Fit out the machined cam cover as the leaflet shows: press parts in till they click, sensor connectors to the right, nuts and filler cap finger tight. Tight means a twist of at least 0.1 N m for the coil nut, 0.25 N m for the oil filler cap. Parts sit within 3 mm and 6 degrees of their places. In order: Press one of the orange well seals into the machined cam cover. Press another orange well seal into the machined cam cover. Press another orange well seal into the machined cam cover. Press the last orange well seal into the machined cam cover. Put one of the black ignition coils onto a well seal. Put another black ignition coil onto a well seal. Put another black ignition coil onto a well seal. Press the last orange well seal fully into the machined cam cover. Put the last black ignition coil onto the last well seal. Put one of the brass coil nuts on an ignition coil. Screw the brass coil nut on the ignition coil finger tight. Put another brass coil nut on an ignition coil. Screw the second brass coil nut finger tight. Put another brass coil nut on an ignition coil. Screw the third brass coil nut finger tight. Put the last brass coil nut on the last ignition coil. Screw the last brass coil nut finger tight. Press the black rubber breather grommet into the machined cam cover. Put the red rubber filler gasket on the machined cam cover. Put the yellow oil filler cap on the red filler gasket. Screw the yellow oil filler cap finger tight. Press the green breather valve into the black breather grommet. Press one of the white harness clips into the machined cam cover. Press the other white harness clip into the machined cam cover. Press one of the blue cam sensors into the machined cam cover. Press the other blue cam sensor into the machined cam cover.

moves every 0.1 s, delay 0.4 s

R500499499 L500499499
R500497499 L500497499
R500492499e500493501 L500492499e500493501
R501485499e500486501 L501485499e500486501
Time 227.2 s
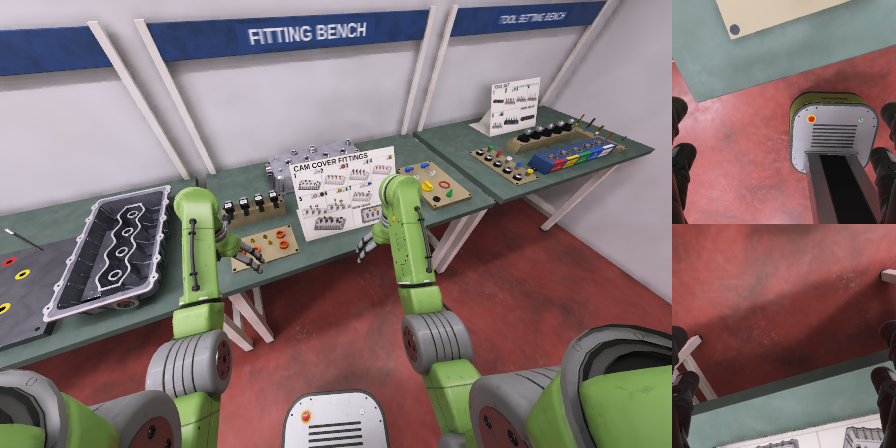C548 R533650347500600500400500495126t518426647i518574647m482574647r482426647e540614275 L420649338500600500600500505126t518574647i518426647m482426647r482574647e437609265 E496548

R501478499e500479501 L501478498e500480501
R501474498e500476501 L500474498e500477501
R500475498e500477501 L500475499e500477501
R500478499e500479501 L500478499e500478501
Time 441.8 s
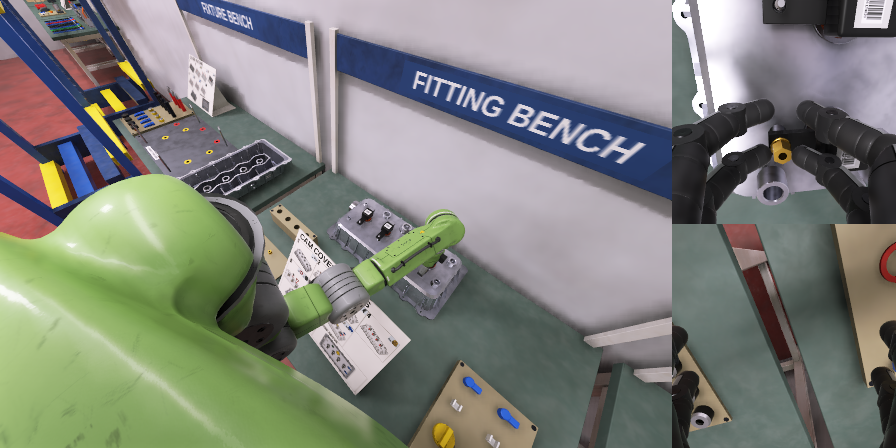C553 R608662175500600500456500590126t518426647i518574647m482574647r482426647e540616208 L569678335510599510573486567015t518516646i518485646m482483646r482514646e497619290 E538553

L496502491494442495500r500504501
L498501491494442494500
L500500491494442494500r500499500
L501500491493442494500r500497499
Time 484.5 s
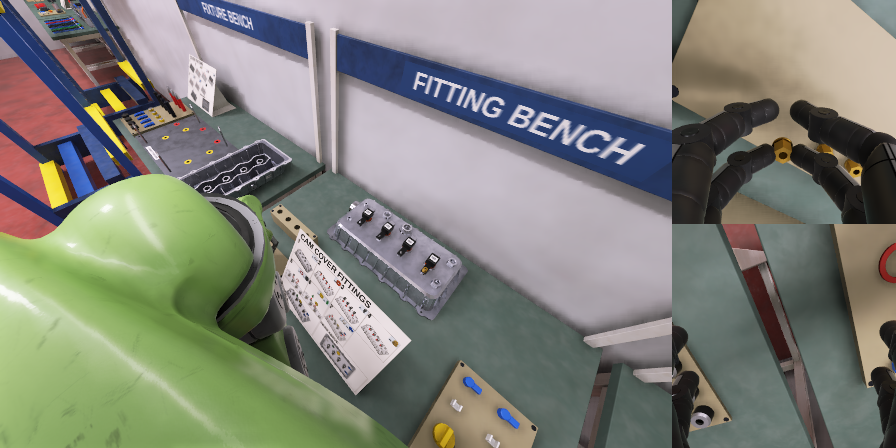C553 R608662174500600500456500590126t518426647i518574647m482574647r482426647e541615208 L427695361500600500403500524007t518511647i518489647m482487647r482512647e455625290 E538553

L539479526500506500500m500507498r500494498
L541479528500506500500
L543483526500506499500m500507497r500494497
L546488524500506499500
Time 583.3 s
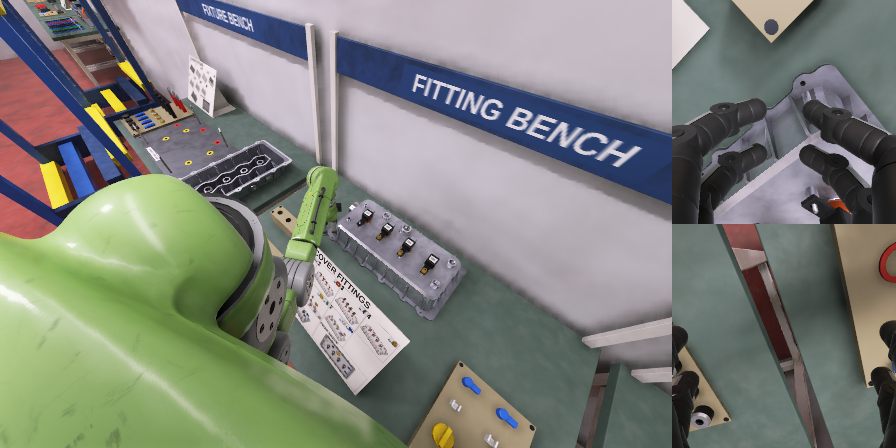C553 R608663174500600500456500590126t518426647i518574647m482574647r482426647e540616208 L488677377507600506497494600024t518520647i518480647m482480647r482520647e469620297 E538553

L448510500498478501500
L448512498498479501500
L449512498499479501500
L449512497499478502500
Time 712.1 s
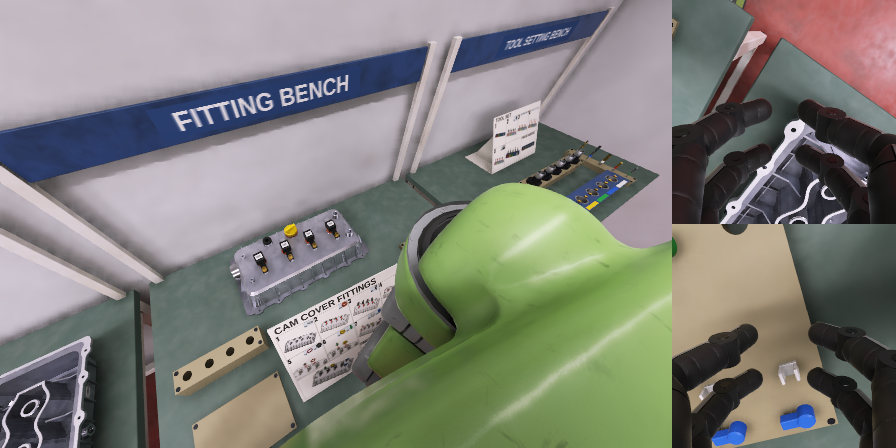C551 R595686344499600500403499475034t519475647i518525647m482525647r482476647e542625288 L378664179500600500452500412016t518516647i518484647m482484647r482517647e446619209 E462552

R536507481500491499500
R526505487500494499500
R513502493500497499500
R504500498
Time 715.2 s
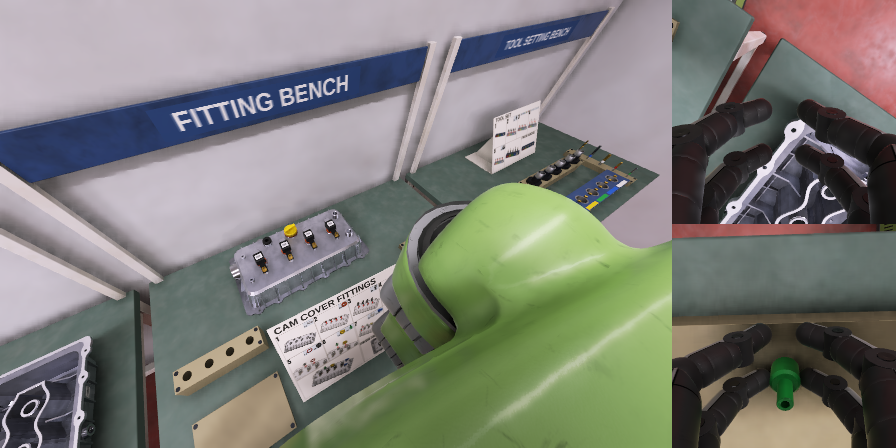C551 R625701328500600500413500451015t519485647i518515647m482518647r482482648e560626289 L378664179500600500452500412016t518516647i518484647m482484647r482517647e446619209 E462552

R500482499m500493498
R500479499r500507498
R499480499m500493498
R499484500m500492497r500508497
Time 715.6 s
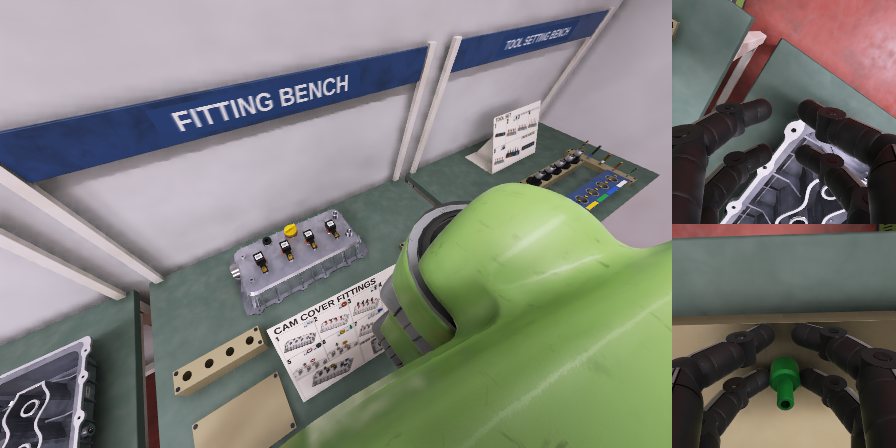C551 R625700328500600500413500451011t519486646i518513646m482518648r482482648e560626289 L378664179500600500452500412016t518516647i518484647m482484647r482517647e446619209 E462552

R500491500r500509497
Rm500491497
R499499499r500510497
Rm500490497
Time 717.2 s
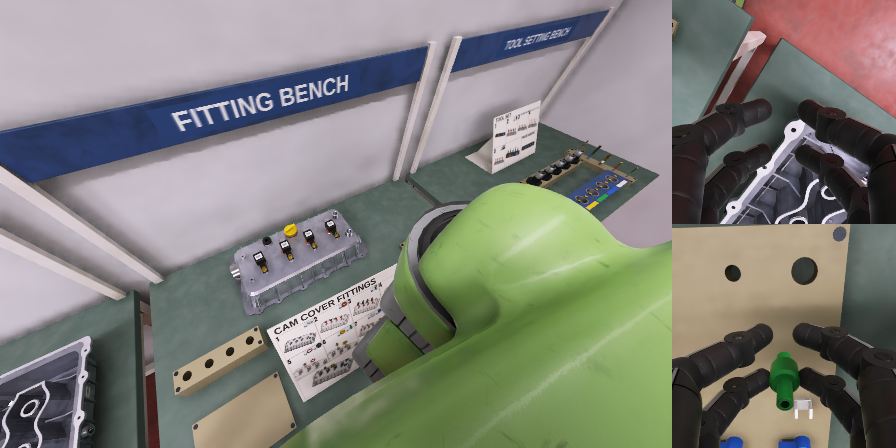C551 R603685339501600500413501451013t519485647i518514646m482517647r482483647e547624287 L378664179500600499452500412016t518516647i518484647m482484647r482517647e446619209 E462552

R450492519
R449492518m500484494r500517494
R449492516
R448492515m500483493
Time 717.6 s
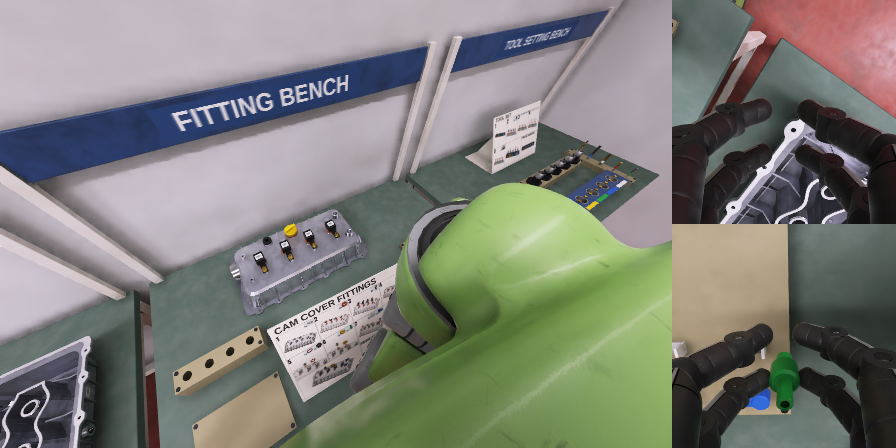C551 R582682349501600500413501451013t519485647i518514646m482517647r482483647e538624286 L378664179500600499452500412016t518516647i518484647m482484647r482517647e446619209 E462552

R448493513r500518493
R448493511
R447493509m500482493r500519493
R447493507e490496504
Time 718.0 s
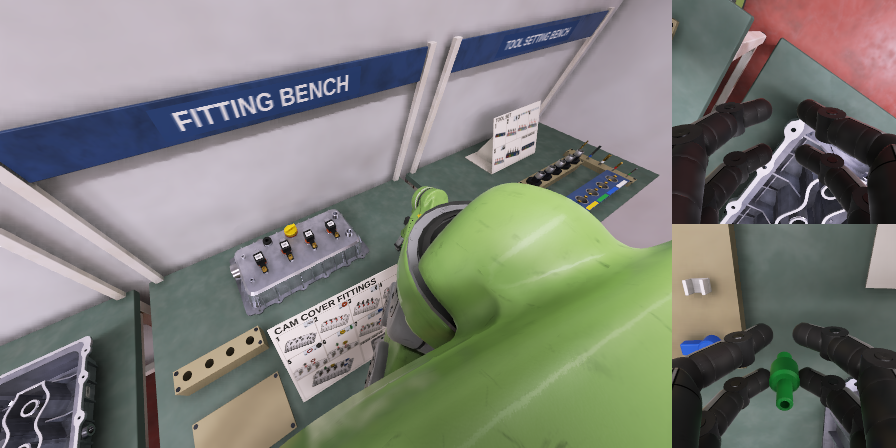C551 R559678357501600500413501451013t519485647i518514646m482517647r482483647e533625286 L378664179500600499452500412016t518516647i518484647m482484647r482517647e446619209 E462552

R446493505r500519492
R446492504m500481492r500520492
R447492503
R446492503
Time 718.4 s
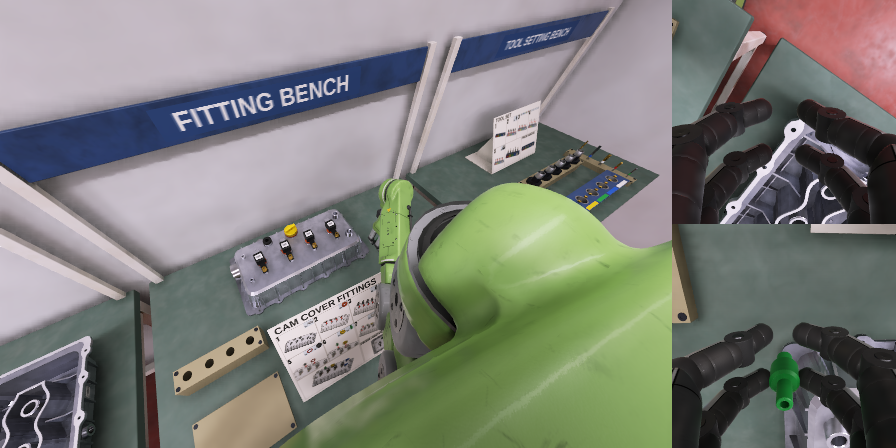C551 R536675362501600500413501451013t519485647i518514646m482517647r482483647e528625287 L378664179500600499452500412016t518516647i518484647m482484647r482517647e446619209 E462552

R446493502m500480492r500521491
R447493502
R447492502m500479491
R447492502r500522490
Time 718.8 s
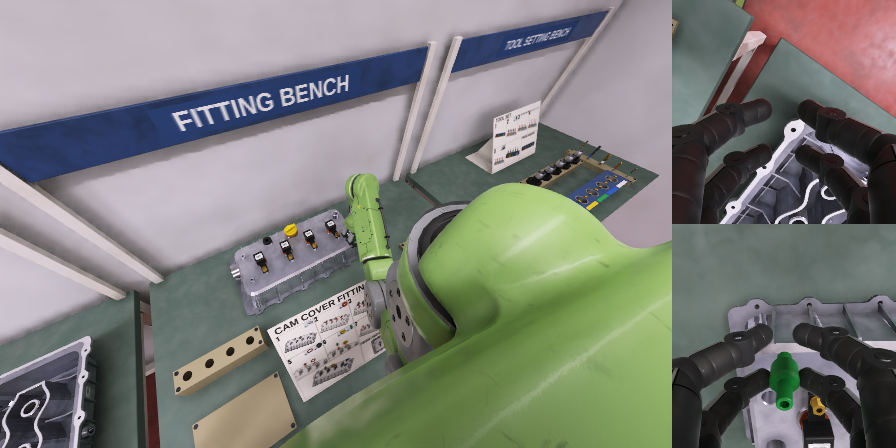C551 R512672364501600500413501451013t519485647i518514646m482517647r482483647e524623289 L378664179500600500452500412016t518516647i518484647m482484647r482517647e447619209 E462552

R446493502
R446494502m500478491
R447496502r500523490
R447498502m500478490
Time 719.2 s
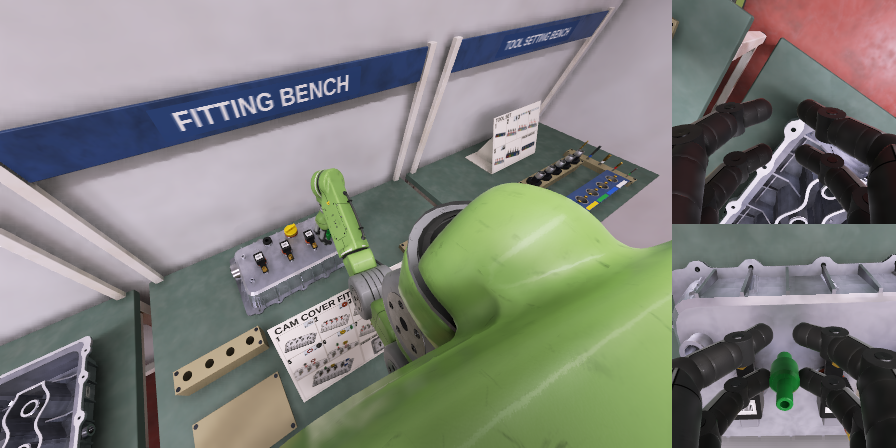C551 R489669366501600500413501451013t519485647i518514646m482517647r482483647e516622295 L378664179500600500452500412016t518516647i518484647m482484647r482517647e447619209 E462552

R446499502m500477490
R446500502
R448503502r500524489
R451505502m500476489
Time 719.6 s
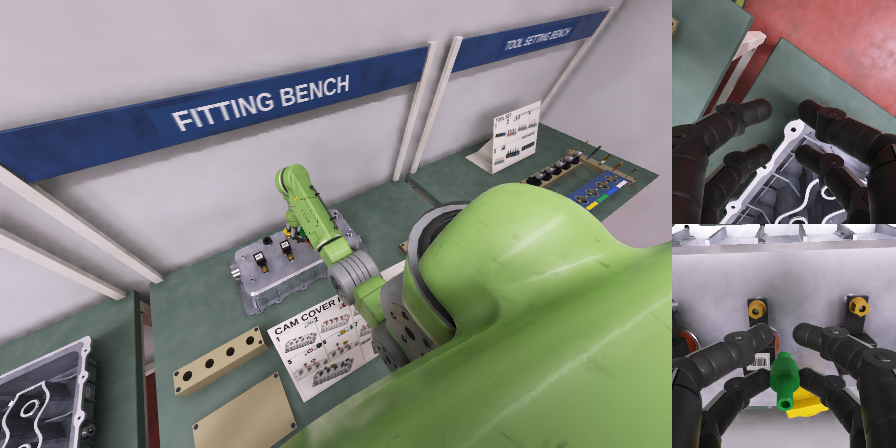C551 R465667367501600500413501451013t519485647i518514646m482517647r482484647e506620303 L378664179500600500452500412016t518516647i518484647m482484647r482517647e447619209 E462552

R461504502
R473502501r500525489
R487501500m500475489
hold
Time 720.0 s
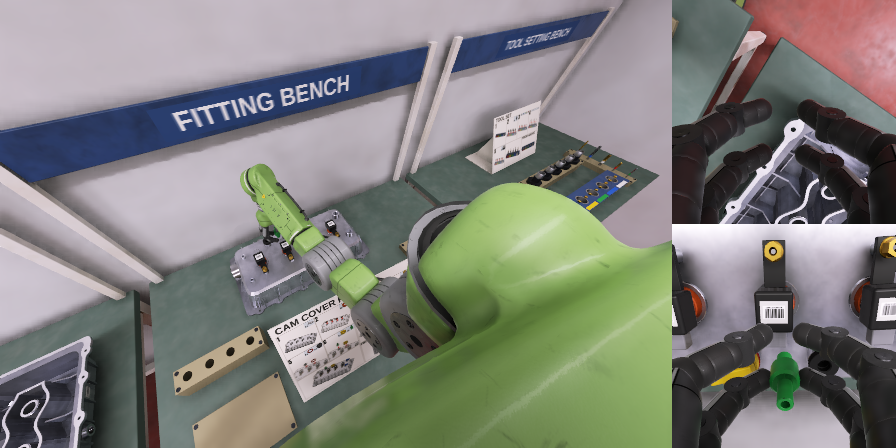C551 R441669368502600499413501451013t519485647i518514646m482517647r482484647e492616310 L378664179500600500452500412016t518516647i518484647m482484647r482517647e447619209 E462552

R502499500r500526488
Rm500474488
hold
hold
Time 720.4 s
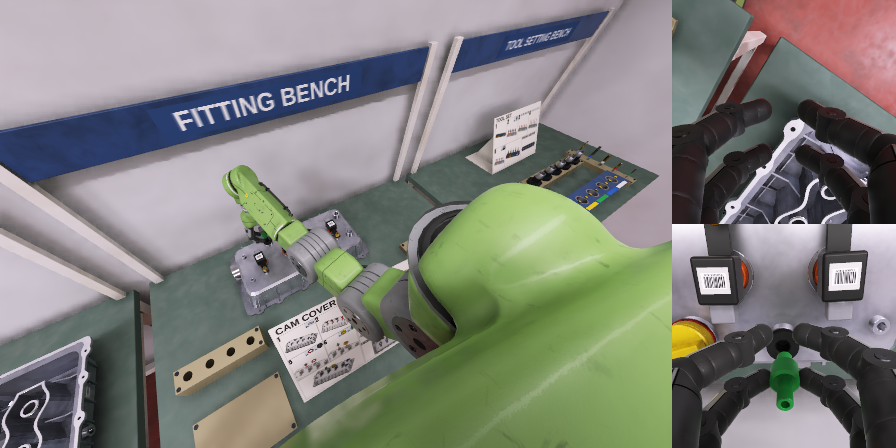C551 R431670369501600500413501451013t519485647i518514646m482517647r482484647e484612313 L378664179500600500452500412016t518516647i518484647m482484647r482517647e447619208 E462552

R501500501m500473487r500527487
R502500501
hold
R502499499m500472487r500528487
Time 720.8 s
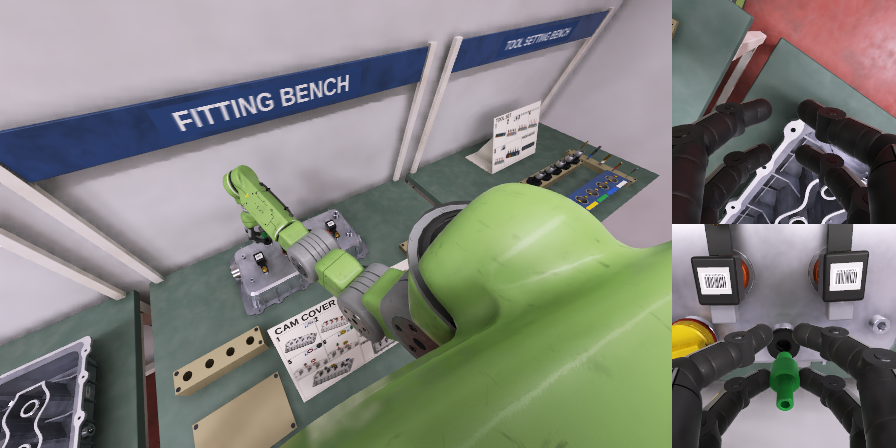C551 R431670369501600500413500451013t519485647i518514646m482517647r482484647e484613313 L378664179500600500452500412016t519516647i518484647m482484647r482517647e447619209 E462552

hold
hold
Rr500528486
R501503499m500471486r500529486
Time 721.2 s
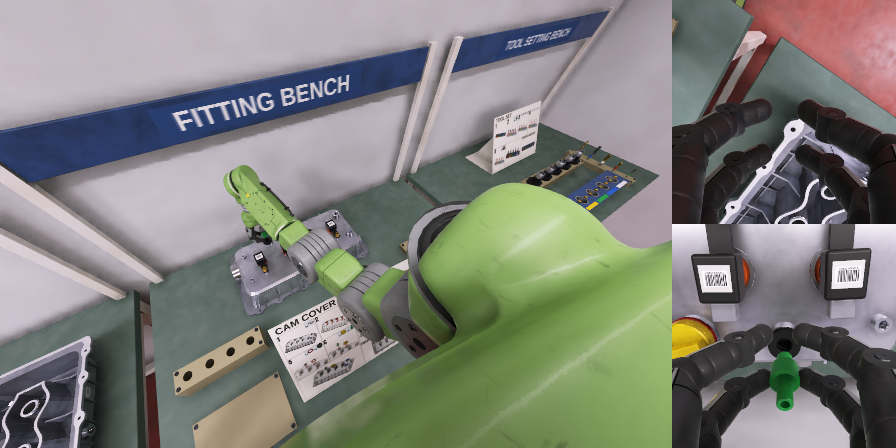C551 R431670369500600500413500451013t519485647i518514646m482516647r482484647e484613313 L378664179500600500452500412016t518516647i518484647m482484647r482517647e447619208 E462552

R502509499
R502512499
R501512500m500470486
R501510500r500530485
R501509500m500470485
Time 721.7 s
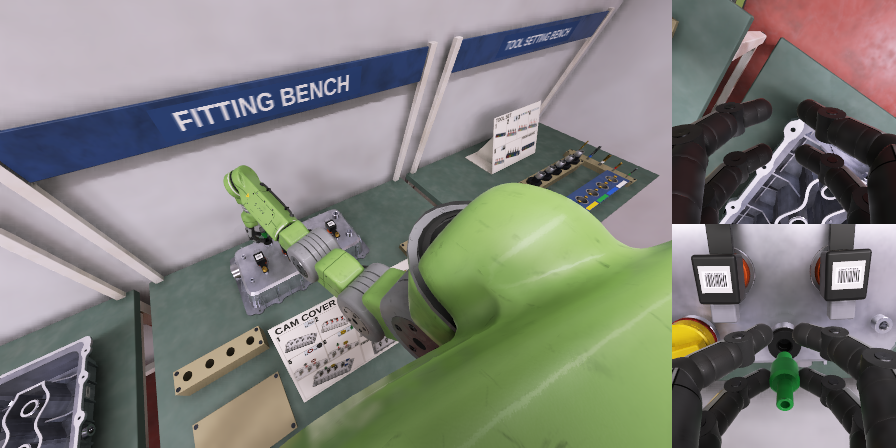C551 R431671369500600500413500451013t519485647i518514646m482516647r482484647e484613313 L378664179500600500452500412016t518516647i518484647m482484647r482517647e447619209 E462552

R501508499
R501508499m500469485
R502508499r500531485
R502507500r500531484
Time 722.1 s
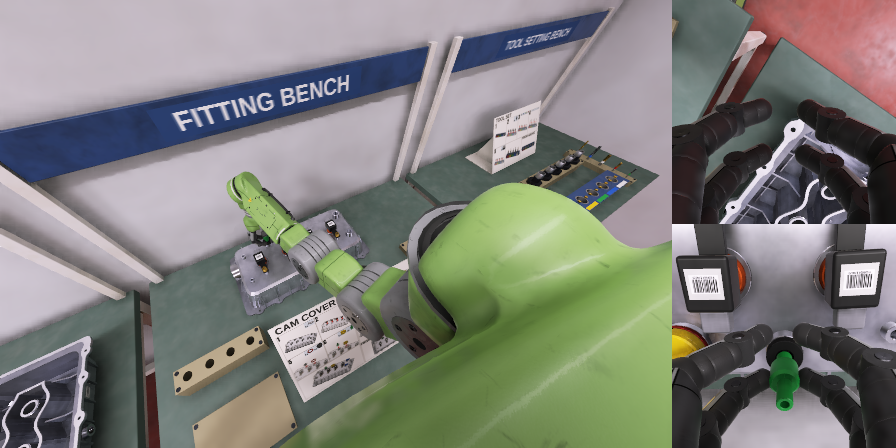C551 R431676369501600500413500451013t519485647i518514646m482516647r482484647e484615313 L378664179500600500452500412016t518516647i518484647m482484647r482517647e447619209 E462552

R502506500m500469484
R502506499r500532484
Rm500468484
hold
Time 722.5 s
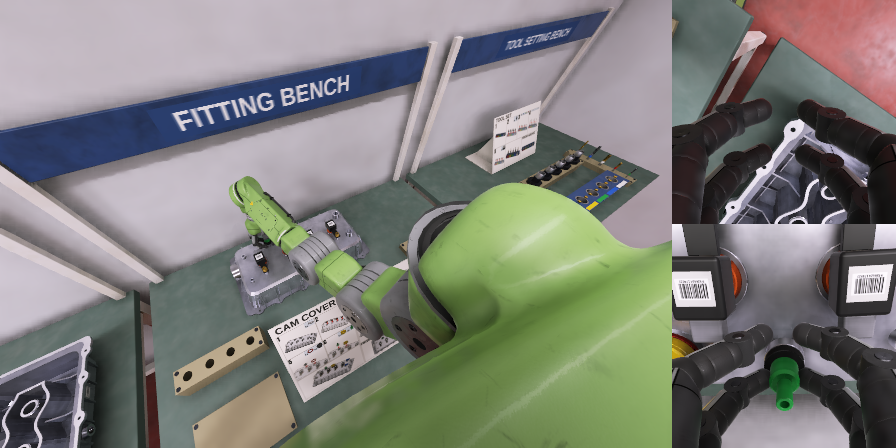C551 R431680369500600500413500451013t519485647i518514646m482516647r482484647e484616313 L378664179500600500452500412016t518516647i518484647m482484647r482517647e447619209 E462552

hold
R502503499
R502500499m500468484r500533483
R502499499
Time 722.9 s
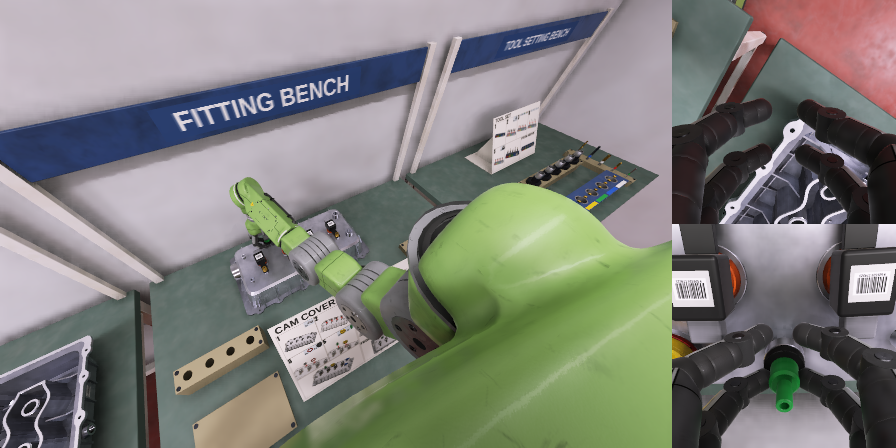C551 R431681370500600501413500451013t519485647i518514646m482516647r482484647e484617314 L378664179500600500452500412016t518516647i518484647m482484647r482517647e447620209 E462552

R502497499
Rm500467483
Rr500534483
hold
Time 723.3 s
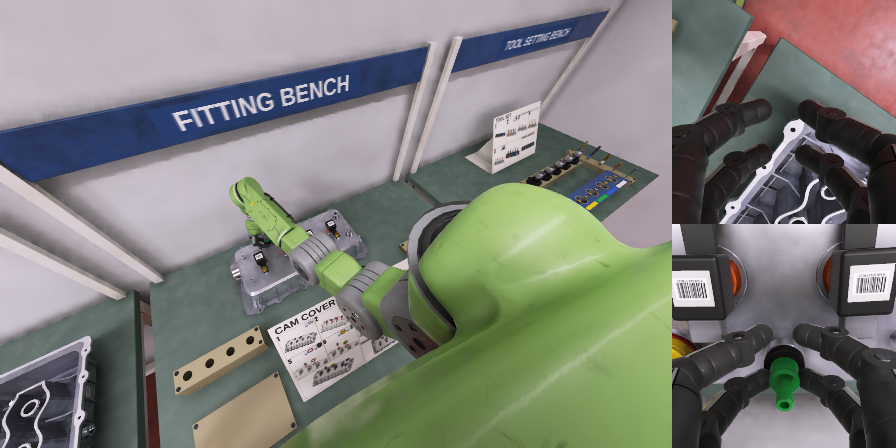C551 R431680369500600500413500451013t519485647i518514646m482516647r482484647e484616313 L378664179500600500452500412016t518516647i518484647m482484647r482517647e447619209 E462552

Rm500466483r500534482
hold
R501501500m500466482
R501504499m500465482r500535481
R502504499
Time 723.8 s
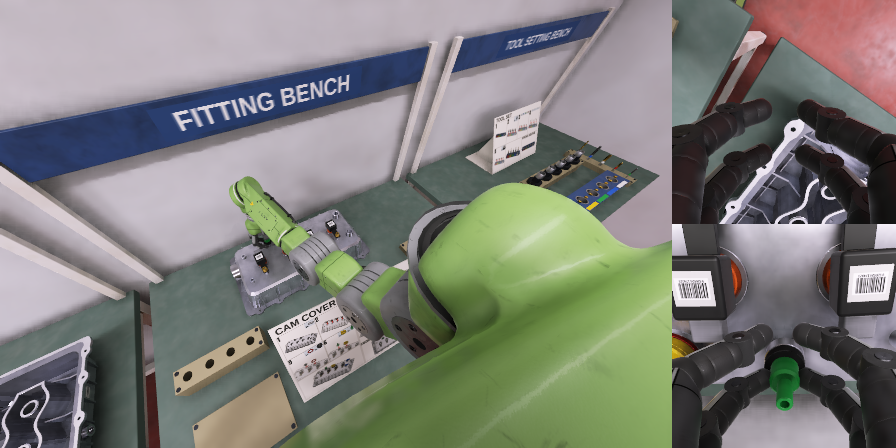C551 R431680369501600500413500451013t519485647i518514646m482516647r482484647e484616313 L378664179500600500452500412016t518516647i518484647m482484647r482517647e447619208 E462552

Rm500465481
R502503499
R502502499t500497500i500503500m500468482r500533481
R502501499t500492500i500509500m500473484r500527483
Rt500489500i500511500m500478486r500522485
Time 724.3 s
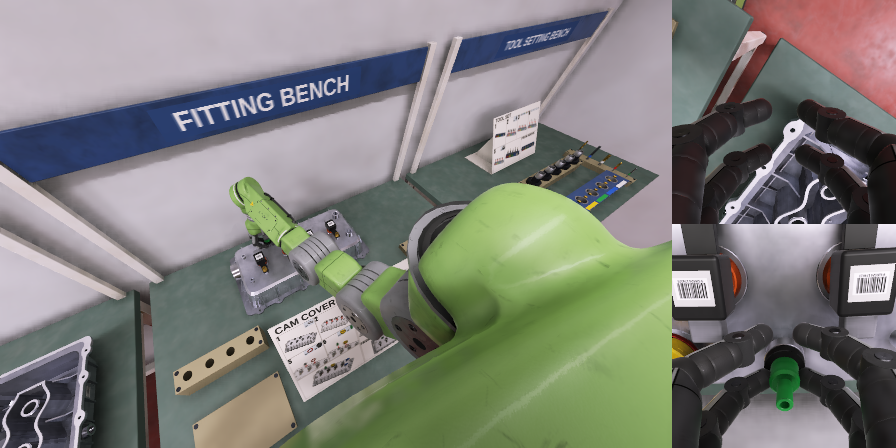C551 R431680370500600501413500451013t519485647i518514646m482516647r482484647e484616314 L378664179500600500452500412016t518516647i518484647m482484647r482517647e447620209 E462552

Ri500509500m500479486r500520486
Rm500481488r500519488
Rm500483490r500517490
Rm500484492r500516492
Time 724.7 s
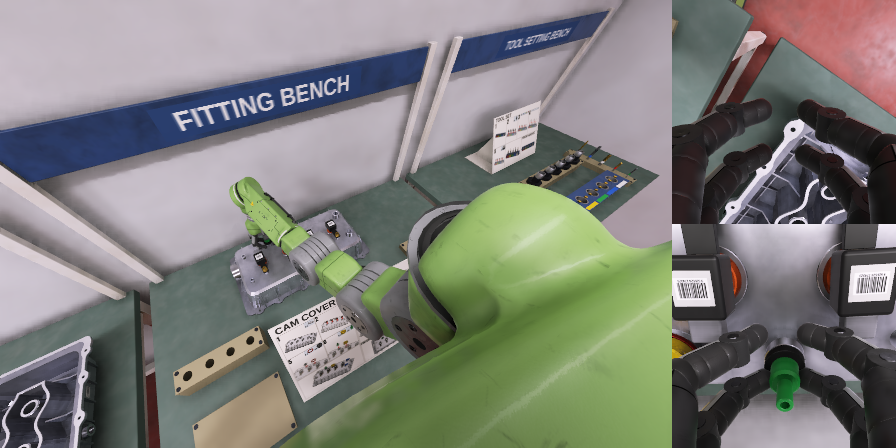C551 R431680369500600500413500451023t519480647i518519646m482516646r482484646e484616313 L378664179500600500452500412016t518516647i518484647m482484647r482517647e447619209 E462552

Rm500485493r500514493
Rm500487495r500512495
Rm500488496r500511496
Ri500502501m500490497r500509497
Rt500499500i500503500m500493498r500506498
Ri500502500m500495498r500504498
Rt500499500i500502500m500496499r500502499
Ri500502500m500498500r500501500
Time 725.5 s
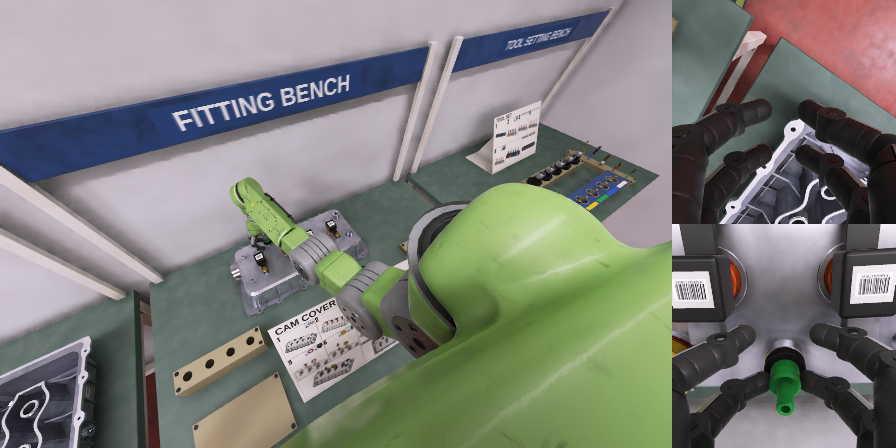C551 R431681369501600500413500451036t519474647i518526647m482517644r482483643e484617313 L378664179500600500452500412016t518516647i518484647m482484647r482517647e447619208 E462552

Rm500499500r500499501
Ri500502500m500501500r500497501
Rm500503501r500496501
Rm500504501r500493502
Rm500506502r500493502
Rm500506501
Ri500501501m500505501
hold
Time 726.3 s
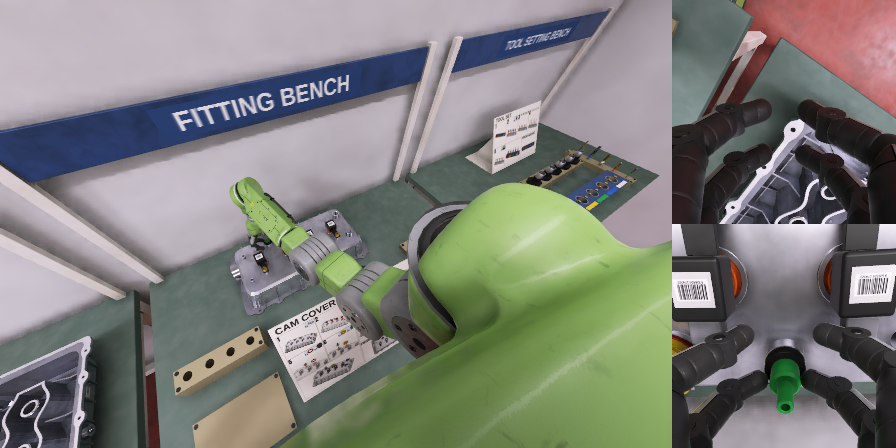C551 R431681369500600500413500451039t519473647i518528646m482520645r482479645e484616313 L378664179500600500452500412016t518516647i518484647m482484647r482517647e447619209 E462552

Rr500499500
hold
hold
R501493499t500502499i500497499m500497499r500503499
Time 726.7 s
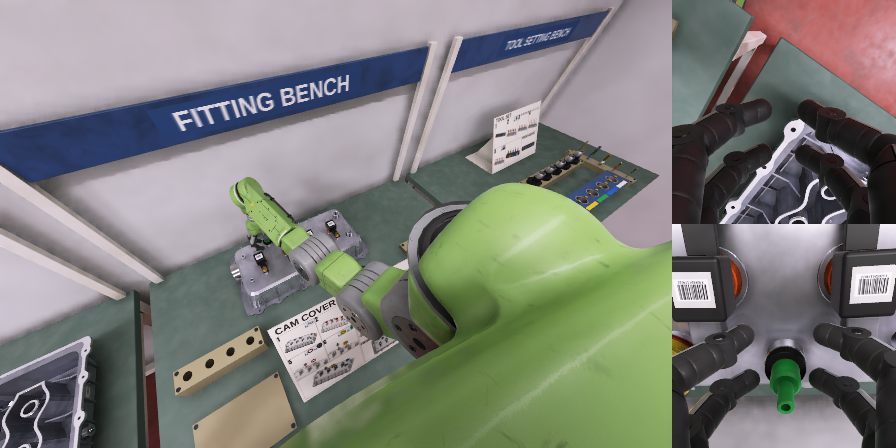C551 R431681369500600500413500451039t519473647i518528647m482527646r482473647e484617313 L378664179500600500452500412016t518516647i518484647m482484647r482517647e447619209 E462552

R501485499t500509498i500486497m500487497r500513497
R501477499t500517495i500475491m500476492r500524492
R501475499t500520493i500471488m500472489r500529489
R501478499t500494502i500509503m500509503r500491503e498487502
R501483500
R501490500
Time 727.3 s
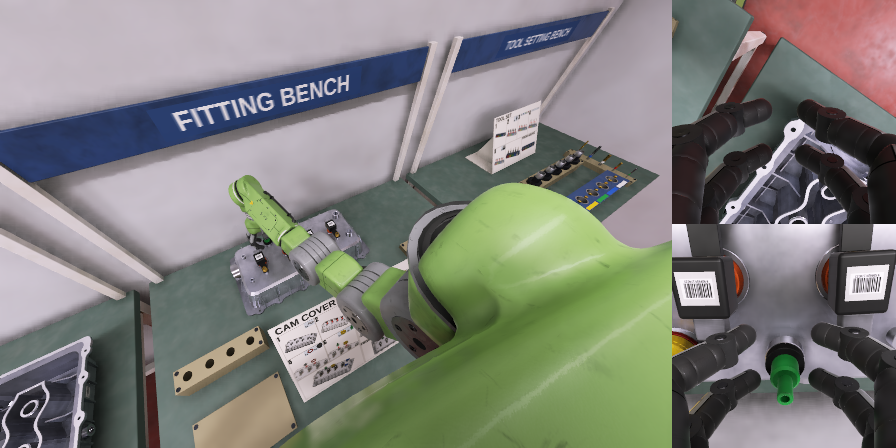C551 R431678369500600500413500451032t519476646i518524646m482524646r482477646e484616313 L378664179500600500452500412016t518516647i518484647m482484647r482517647e447619208 E462552

R501497500
hold
hold
B500500501
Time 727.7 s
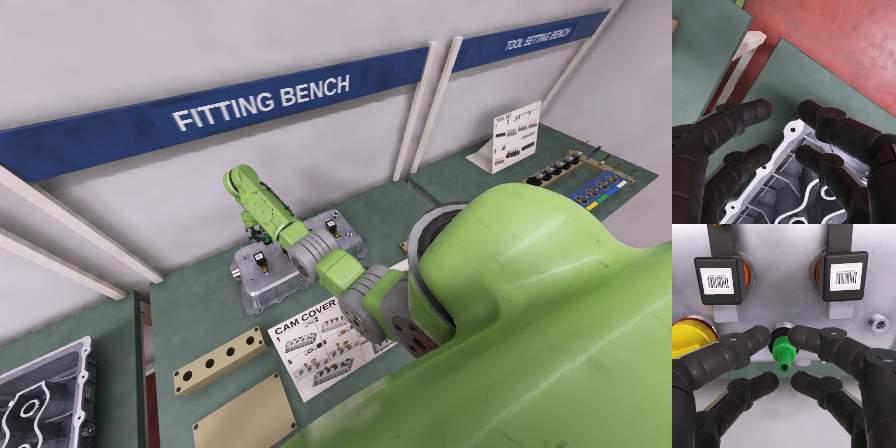C551 R431668369500600500413500451020t519480645i518516645m482517645r482483645e484612313 L378664179500600500452500412016t518516647i518484647m482484647r482517647e447619209 E462552

B498501508
B495504520
B492508534
B488511547
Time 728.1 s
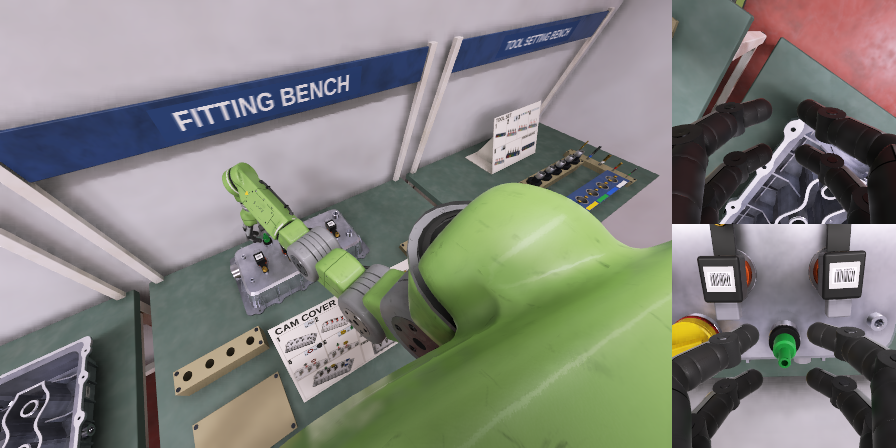C551 R431668369500600500413500451032t519476646i518524647m482524646r482476646e484611313 L378664179500600500452500412016t518516647i518484647m482484647r482517647e447619208 E462552

B485513558
B484514566
B483515570
B482515572
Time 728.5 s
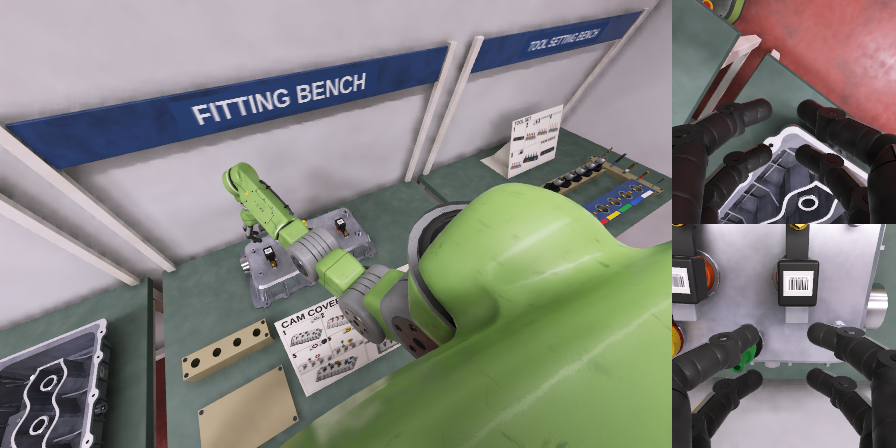C552 R431668368500600500413500451032t519476646i518524647m482524646r482476647e485611312 L378663178500600499452499412016t518516647i518484647m482484647r482517647e446619209 E462552

B482515569
B484513565
B486512557
B489510546
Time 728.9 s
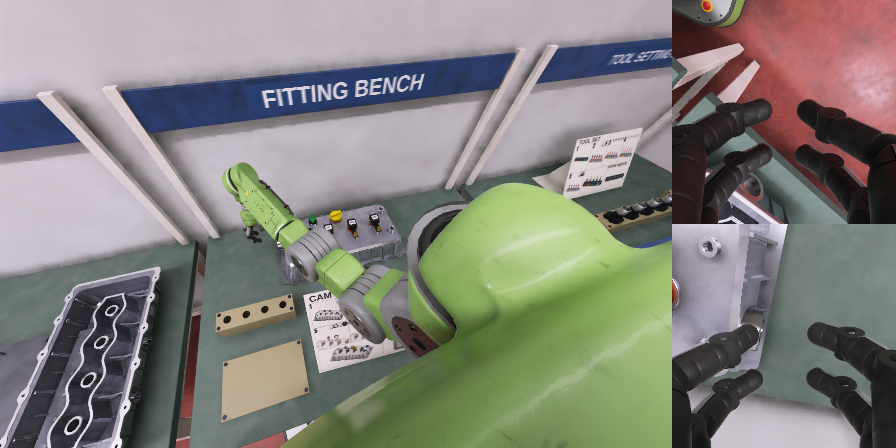C551 R432668369501600500413501451032t519476646i518524647m482524646r482476647e488611315 L379664179500600500452500412016t518516647i518484647m482484647r482517647e448619212 E462552

B492507533
B495504520
hold
hold
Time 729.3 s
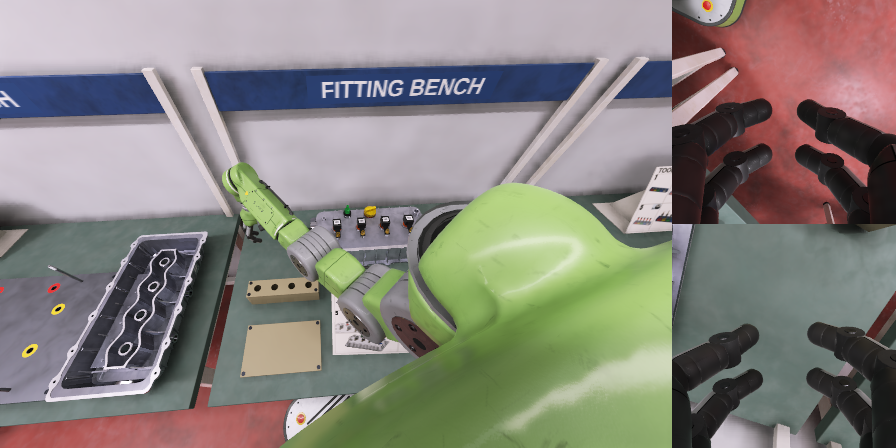C551 R431668369501600500413501451032t519476646i518524647m482524646r482476647e486611315 L378664179500600500452500412016t518516647i518484647m482484647r482517647e447619211 E462552

hold
hold
hold
hold
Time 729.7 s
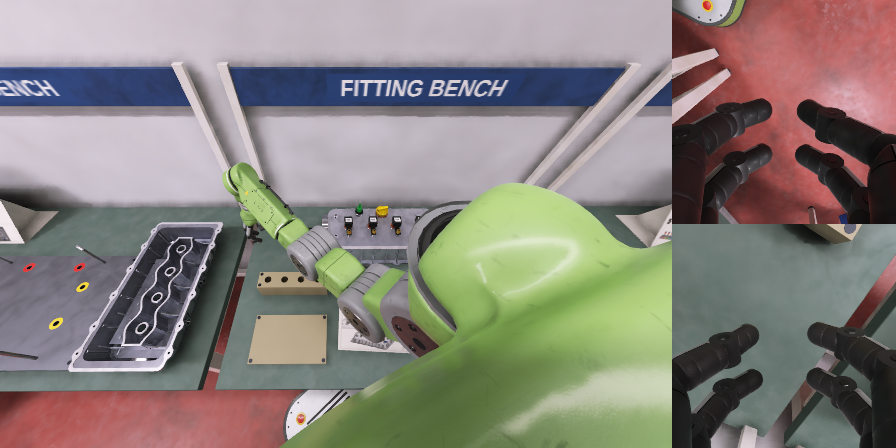C551 R431668370501600500413501451032t519476646i518524647m482524646r482476647e484611314 L378664180500600500452500412016t518516647i518484647m482484647r482517647e447619209 E462552

R512497497500501500500
R526498497500502500500
R539500497500502500500
R549501496500503500500
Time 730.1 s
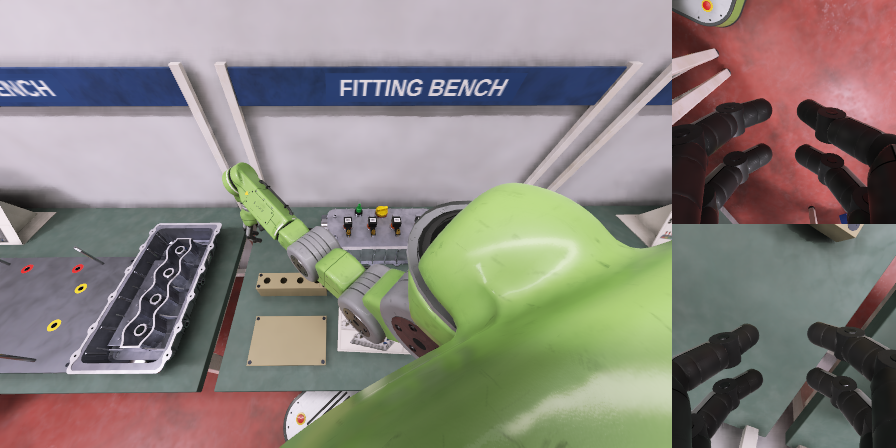C551 R431668369500600500413500451032t519476646i518524647m482524646r482476647e484611313 L378664179500600500452500412016t518516647i518484647m482484647r482517647e447619208 E462552

R554502495500504500500
R555502495499504499500
R554502495499503499500
R554503495500503499500
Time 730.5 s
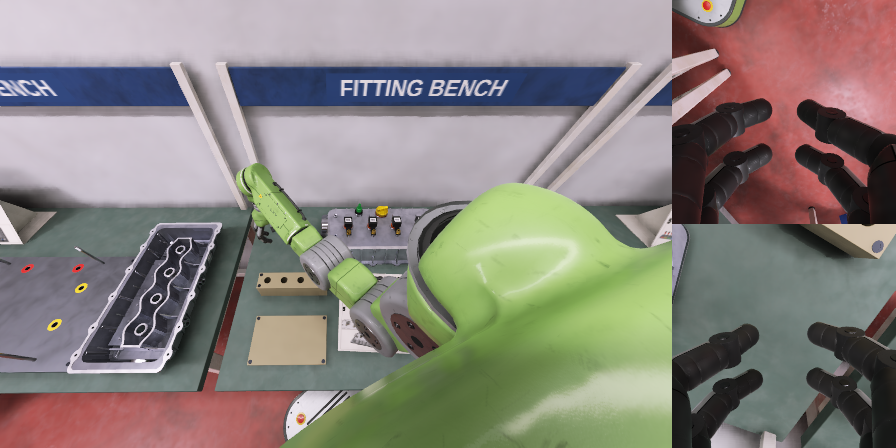C551 R444667368500600501411500454033t519476646i518524647m482524646r482476647e491615310 L378664179500600500452500412016t518516647i518484647m482484647r482517647e447619209 E462552

R554503495500504499500
R554503494499504499500
R554503495499503499500
R554503497500503499500
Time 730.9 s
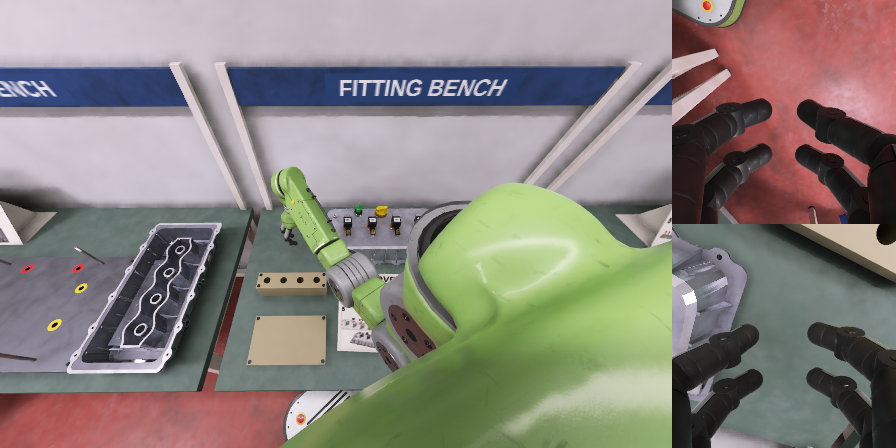C551 R467668365499600501409500458033t519476646i518524647m482524646r482476647e505621302 L378664179500600500452500412016t518516647i518484647m482484647r482517647e447619209 E462552

R555503500500504499500
R555503503499504499500
R554503505499504499500
R554504506500504499500e512496498
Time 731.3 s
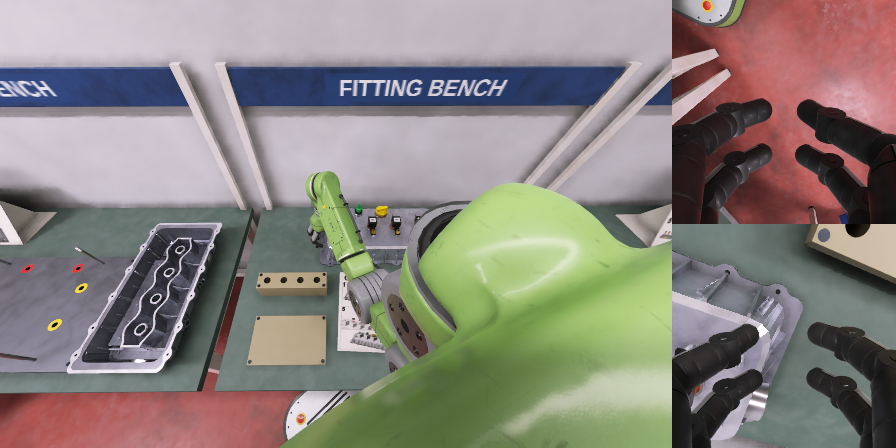C551 R490669363499600501407500463033t519476646i518524647m482524646r482476647e516624293 L378664179500600500452500412016t518516647i518484647m482484647r482517647e447619209 E462552

R554504505500503499500
R554505501500503499500
R554504497500504499500
R553504492500504499500
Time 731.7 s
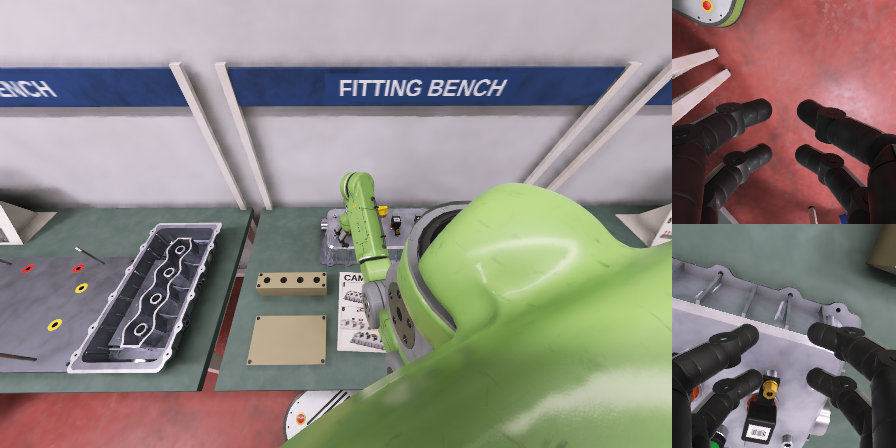C551 R513671364499600500405499469033t519476646i518524647m482524646r482476647e523625290 L378664179500600500452500412016t518516647i518484647m482484647r482517647e447619209 E462552

R552505488500504499500
R551505484500504499500
R551505482500503499500
R551506483500503499500
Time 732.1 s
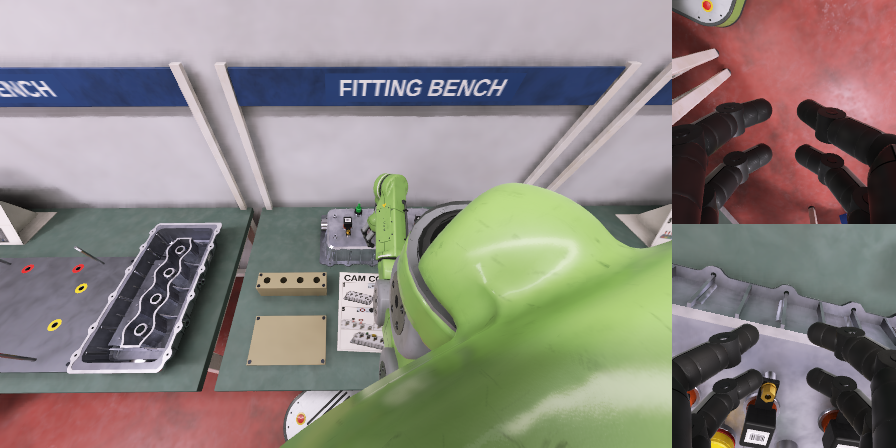C551 R537673364499600500403499474033t519476646i518524647m482524646r482476647e528624289 L378664179500600500452500412016t518516647i518484647m482484647r482517647e446619209 E462552

R551507486500504499500
R552506491500504499500
R553506493500504499500
R553507493500504499500
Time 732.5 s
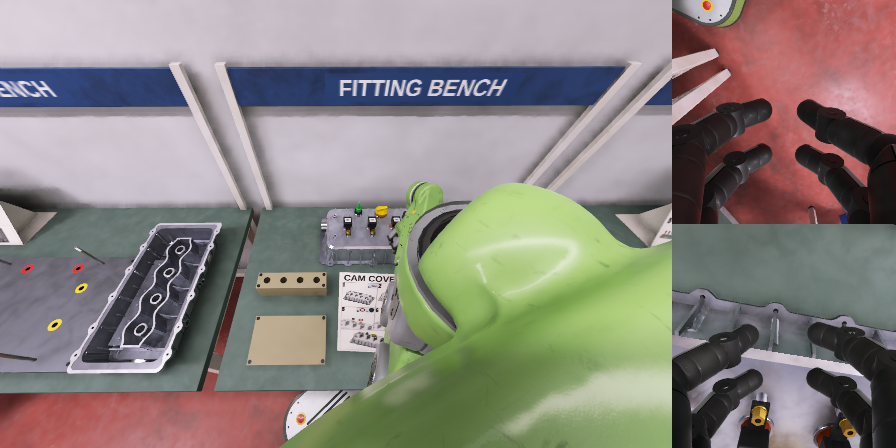C551 R559675357499600500402499479033t519476646i518524647m482524646r482476647e532625286 L378664179500600500452500412016t518516647i518484647m482484647r482517647e446619209 E462552

R552507491500503499500
R552506490500503498500
R551506487500504498500
R550507485500504499500
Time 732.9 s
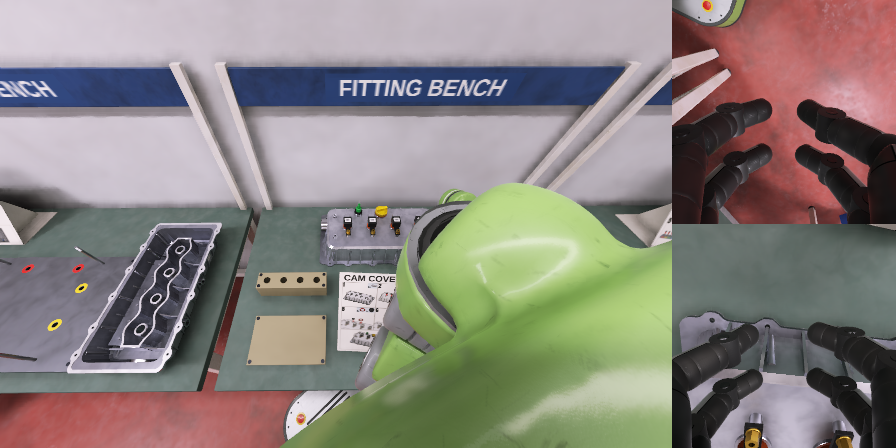C551 R582678352499600500401499486033t519476646i518524647m482524646r482476647e539625288 L378664179500600500452500412016t518516647i518484647m482484647r482517647e446619209 E462552

R550508483500503499500
R550507482500503499500
R549507480500504499500e528491502
R548507478501504499500
